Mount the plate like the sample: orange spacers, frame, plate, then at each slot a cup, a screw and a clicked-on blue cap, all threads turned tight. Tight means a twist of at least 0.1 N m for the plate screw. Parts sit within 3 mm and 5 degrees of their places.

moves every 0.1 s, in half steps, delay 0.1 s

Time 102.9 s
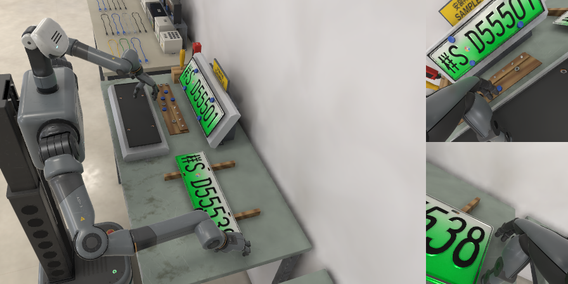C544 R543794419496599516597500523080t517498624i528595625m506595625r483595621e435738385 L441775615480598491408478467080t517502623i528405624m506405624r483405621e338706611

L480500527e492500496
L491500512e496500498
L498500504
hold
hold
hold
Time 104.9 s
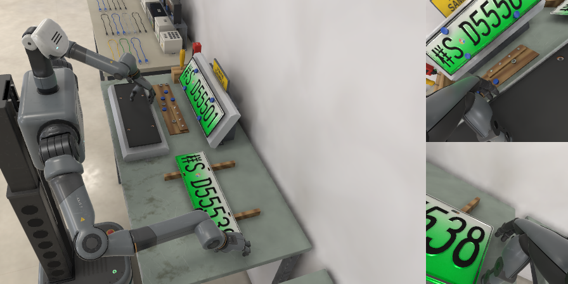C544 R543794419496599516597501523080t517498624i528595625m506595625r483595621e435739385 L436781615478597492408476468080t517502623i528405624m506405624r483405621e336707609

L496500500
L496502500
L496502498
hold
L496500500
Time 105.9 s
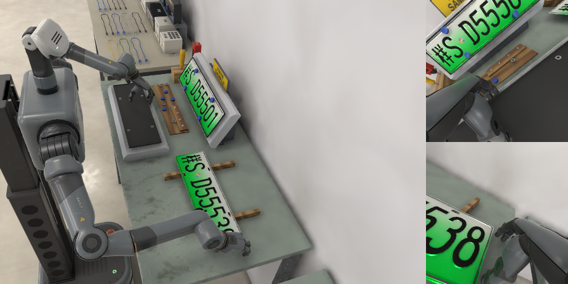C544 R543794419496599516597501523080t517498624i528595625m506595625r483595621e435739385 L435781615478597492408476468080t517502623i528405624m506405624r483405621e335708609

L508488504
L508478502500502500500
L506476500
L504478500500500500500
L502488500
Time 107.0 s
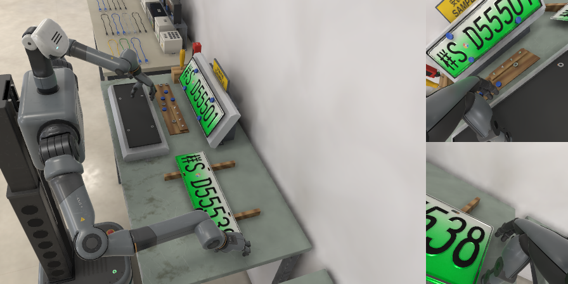C544 R543794419496599516597501523080t517498624i528595625m506595625r483595621e435739385 L437776616477597492408476468080t517502623i528405624m506405624r483405621e337706610

Re500496498 L541500450498496496500e535482518
Re498494498 L554500433496496494500e551484521
Re500496500 L563498426498496492500e559490524
L561500423498496492500
L563498424499496490500
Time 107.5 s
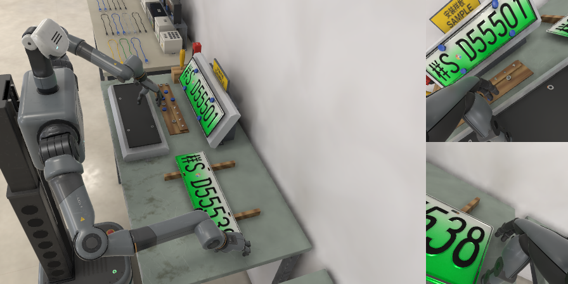C544 R543794419496599516597500522080t517498624i528595625m506595625r483595621e435738384 L449776602482598490408480466080t517502623i528405624m506405624r483405621e348703614

L563498420497496490500
L563498420497496490500
L565498420499496490500
L565498420499496490500
L565498420499498490500
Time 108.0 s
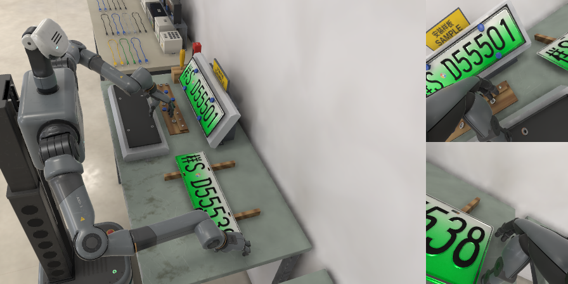C544 R543794419496599516597500523080t517498624i528595625m506595625r483595621e435738384 L466776581491599488408487462080t517502623i528405624m506405624r483405621e365723615

L563500422499496490500
L561500423497496490500
L561500423497496490500
L563500424498496492500e580536461
L565508426498496492500e579530457
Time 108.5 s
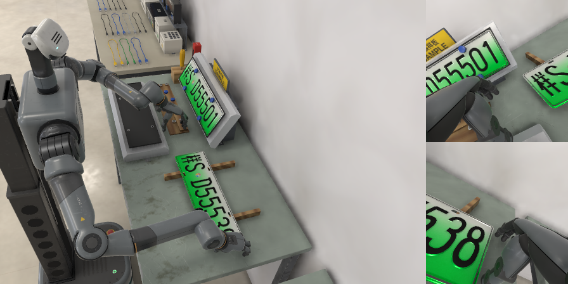C544 R543794419496599516597501522080t517498624i528595625m506595625r483595621e435738384 L484776559500599486409494459080t517502623i528405624m506405624r483405621e386740606

L562520434498496492500e565528454
L549538455498498494500e540524462
L533550478e520518475
L518544495
L508528502500500498500
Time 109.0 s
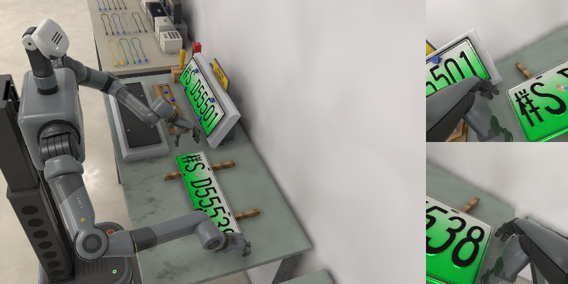C544 R543794418496599516597501522080t517498624i528595625m506595625r483595621e435738384 L498783544505599485410498456080t517502623i528405624m506405624r483405621e401747596

L502514504
hold
hold
L500500500
hold
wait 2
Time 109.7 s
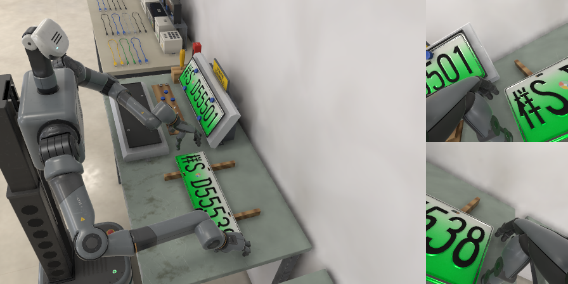C544 R543794419496599516597501523080t517498624i528595625m506595625r483595621e435738384 L500787545506599485410499456080t517502623i528405624m506405624r483405621e401748595

R496498502 L500512498500498500500
R492498506 L498526496
R489500509 L498532494500496500500
R493500512 L498526492
R495498512 L503516488
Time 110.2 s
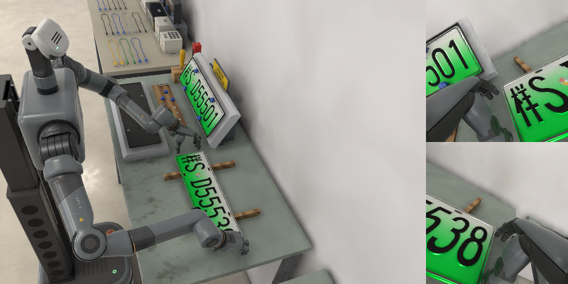C544 R541794420496599516597501523080t517498624i528595625m506595625r483595621e434738384 L500792544506599486411499454080t517502623i528405624m506405624r483405621e400750593

R497498512 L505506486
R498500508 L505500486
R498500504500498500500 L505498484
Lt503501501i500500501
Rt502499500
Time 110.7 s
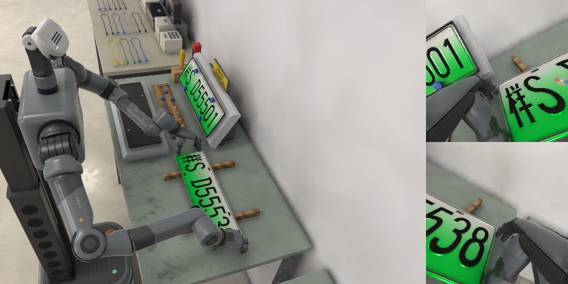C544 R541794421496599515597501523080t515498624i528595625m506595625r483595621e433739384 L501794542506599486411499454080t514502623i528405624m506405624r483405621e402751591

Rt503499500 Lt504500501
R497500510 Lt505500501
hold
Rt504499500 Lt504498501
Lt503494501i500502500m500502500
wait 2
R497494510502500500500t504499500 L501492490498500498500
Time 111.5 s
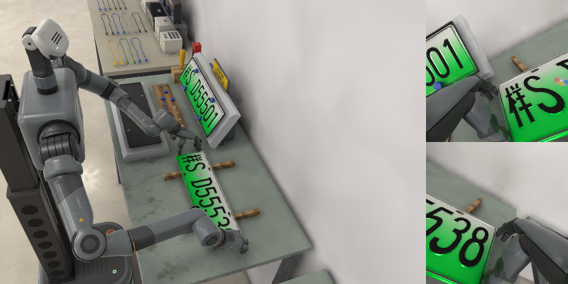C544 R541794421496599515597501522080t516498623i528595625m506595625r483595621e433739384 L501794541506599486411499454076t514498624i528405625m506406624r483405621e402751591

R497488512 L501486488498498498500
R495482512502500500500 L501482488
R495478510t505498500i500501500 L501476488
R495470510 L501466488e512488505
R497458510 L501454490
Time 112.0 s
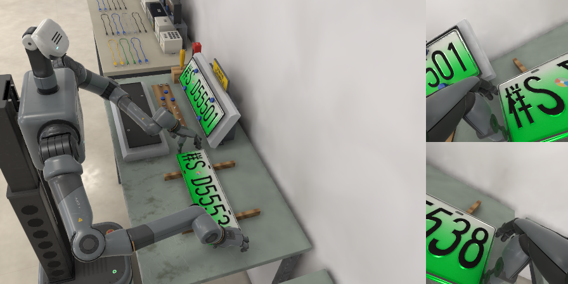C544 R541790421496599515598500521079t516499623i528594625m506595625r483595621e433738383 L501790541507599486412499452075t512497624i528405625m506407625r483405621e402751591

R497446512i500502500 L503442490
R497440510t506497500 L503438490
R495446510 L501442488
R495456510i500502499 L501452488
R495470510 L501466490
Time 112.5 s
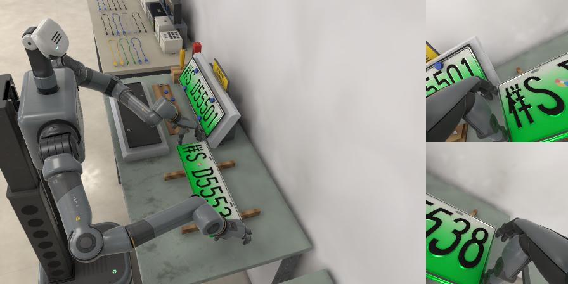C544 R541777421496599515598500521079t516499624i528594625m506595625r483595621e434733381 L501776541507599486412500452075t512497624i528405625m506407625r483405621e406747592

R497480510t507497500i500502499 L501478490
R497490510 L501488490
Ri500502500
Rt508498500
Ri500502500
hold
Rt508498500
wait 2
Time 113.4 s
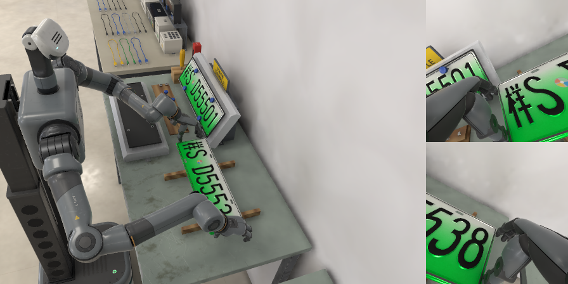C544 R541773421496599515598500522081t517498624i528596625m506595625r483595621e434731380 L501773541507599486412499452074t512497624i528405625m506407625r483405621e407746593

B500500497
B500500489
B500500477
Rt508499500 L501494486 B500500464
R496500506 L501494484 B500500452
R496500504 B500500443
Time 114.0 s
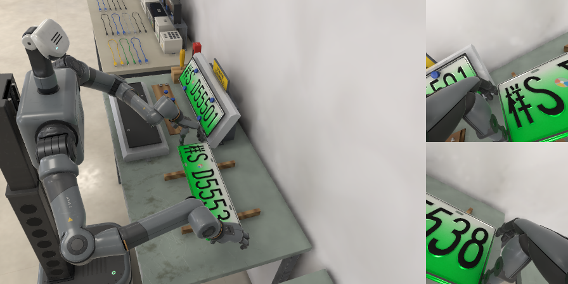C544 R537773411497599515599501516081t517498624i528596625m506595625r483595621e428731376 L504773534506599485410499457074t512497624i528405625m506407625r483405621e413746590

B500500436
L499496486 B500500431
R497498510 B500500426
B500500422
R497500510 L497496488498504500500 B500500421
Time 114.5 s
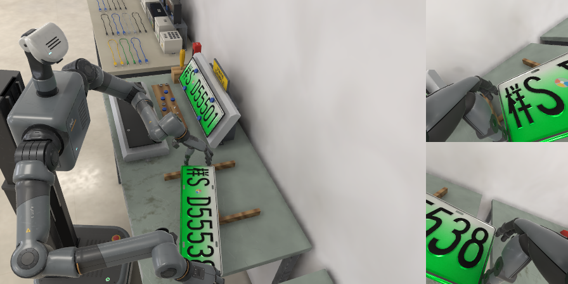C544 R517773377500599516600500495081t517498624i528596625m506595625r483595621e399731366 L511773504503599485403499477074t512497624i528405625m506407625r483405621e436746577

B500500422
Rt507498500 B500500425
Ri500501500 B500500430
L494496492498502500500 B500500437
B500500445
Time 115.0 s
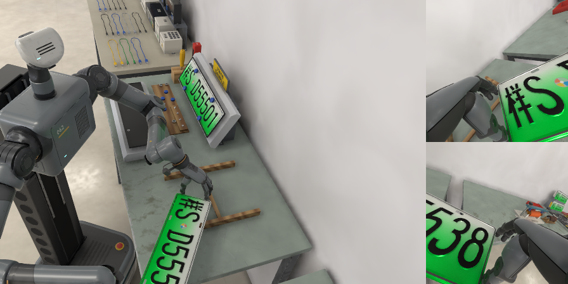C544 R475773337505599515593500464081t517498624i528596625m506595625r483595621e363731363 L509773459498599485400499509074t512497624i528405625m506407625r483405621e459746554

R505498512t507499500i500501499 B500500455
B500500466
R507500512 L494498494 B500500478
Ri500501500 L494498496 B500500489
R509500513 B497500498
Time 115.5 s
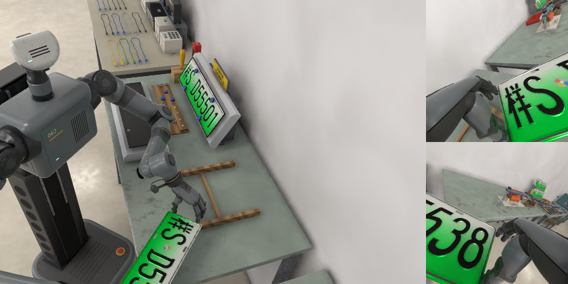C544 R450773322508599514587500450081t517498624i528595624m506595625r483595621e344731365 L503773438496599485403499525074t512497624i528405625m506407625r483405621e468746540

B489500501
B479500501
L486492495498502500500 B469500501
B460500500
B452500500
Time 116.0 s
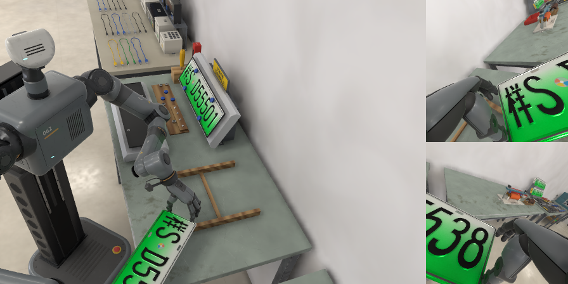C544 R444774326507599514586501450081t517498624i528595624m506595625r483595621e337731369 L496773442495599485403499525074t512497624i528405625m506407625r483405621e461746543

R501496512 B445500501
Rt506500500 B439500501
B435500501
B433500501
Ri500500501 B432500501
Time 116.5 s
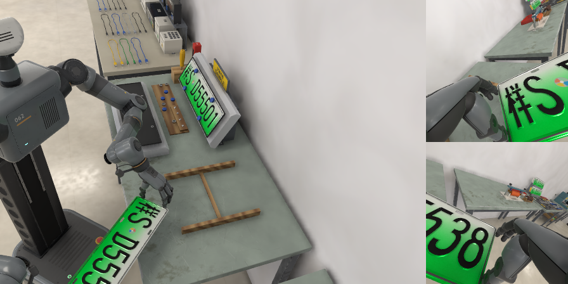C544 R416773340507599514587501450081t517498624i528595624m506595625r483595621e310731382 L468773456495599485403499524074t512497624i528405625m506407625r483405621e434746557

B433500501
B434500501
B438500501
Ri500501499 B442500501
Rt507498500i500502499 B449500501
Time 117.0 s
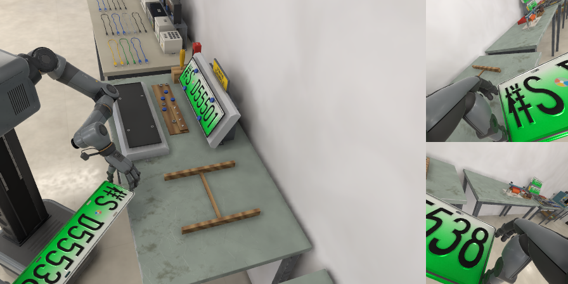C544 R384773356508599514587500450079t516499624i528594626m506595625r483595621e278731398 L436773472496599485403499524074t512497624i528405625m506407625r483405621e401746573

B456500500
Ri500503499 B465500500
B474500500
B484500500
B493500501
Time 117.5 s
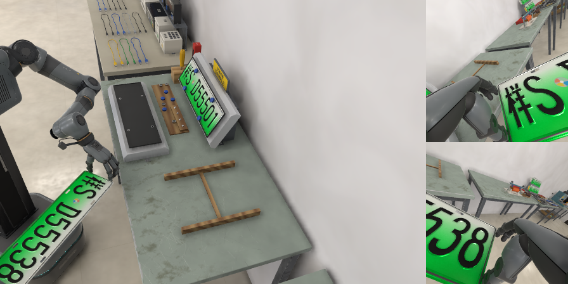C544 R364773366508599514587500450080t517498624i528595625m506595625r483595621e258731408 L416773482496599485403500524074t512497624i528405625m506407625r483405621e381746583

B499500507
B501500518
B500500532
R507498512t508498500 L494496496 B500500545
B500500555
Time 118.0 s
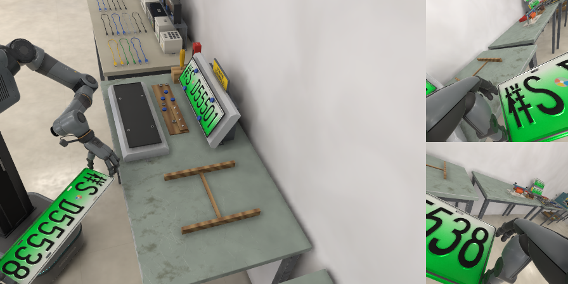C544 R371774370507599514589501454080t517499624i528595624m506595625r483595621e262731407 L417773488496599485402499519074t512497624i528405625m506407625r483405621e377746588

Rt508497500 B500500563
R507500512 B500500569
Ri500503500 L494498492 B500500574
R503498512 L494496492498502500500 B500500577
B500500578
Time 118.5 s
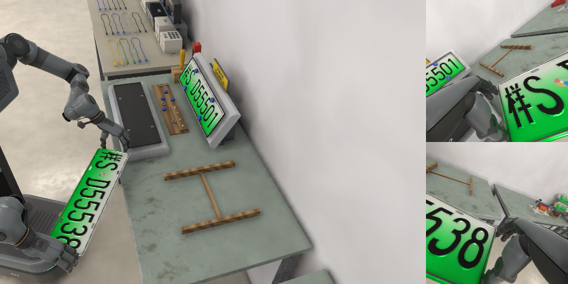C544 R407773396503599515597501477081t517498624i528595625m506595625r483595621e293731406 L423773522500599485400499495074t512497624i528405625m506407625r483405621e361746610

B500500576
B500500571
Ri500501500 B500500563
B500500554
R498498508 L497496486 B500500543
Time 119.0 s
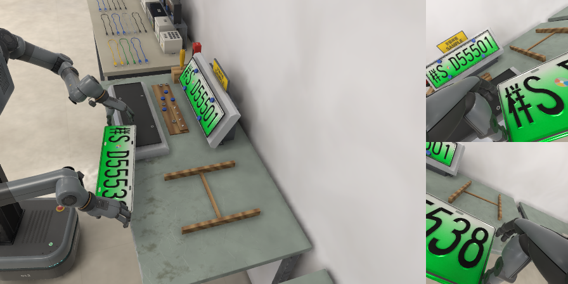C544 R439773435499599515600501504081t517498624i528596625m506595625r483595621e326731414 L420773561504599485405499468074t512497624i528405625m506407625r483405621e337746628

B500500532
Rt508498500 B500500519
R496500506
R496500504 L501496484
hold
